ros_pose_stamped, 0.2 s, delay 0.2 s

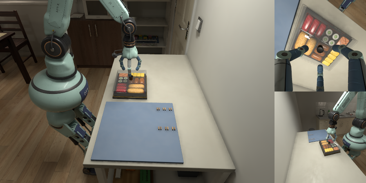R 357 22 125, 0 -1 -100, 0 100 -1, 74, tips 0 -45 146, 40 23 147, -38 22 146. Base. Camera 424 -834 641, -2 79 -62, 100 3 0
pose: {position: {x: 0.3570, y: 0.0224, z: 0.1253}, orientation: {x: 0.000, y: 1.000, z: -0.003, w: 0.000}}
gripper: {position: 0.0737}
thumb: {thumb_x: 0.0000, thumb_y: -0.0445, thumb_z: 0.1464}
index: {index_x: 0.0399, index_y: 0.0228, index_z: 0.1466}
middle: {middle_x: -0.0383, middle_y: 0.0220, middle_z: 0.1463}
base: {forward: 0.0000, left: 0.0000, turn_left: 0.000}

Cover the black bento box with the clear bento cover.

pose: {position: {x: 0.3328, y: 0.0205, z: 0.1811}, orientation: {x: 0.000, y: 1.000, z: -0.003, w: -0.001}}
gripper: {position: 0.0740}
thumb: {thumb_x: 0.0000, thumb_y: -0.0446, thumb_z: 0.1463}
index: {index_x: 0.0397, index_y: 0.0222, index_z: 0.1467}
middle: {middle_x: -0.0388, middle_y: 0.0222, middle_z: 0.1462}
base: {forward: -0.0002, left: 0.0001, turn_left: 0.000}
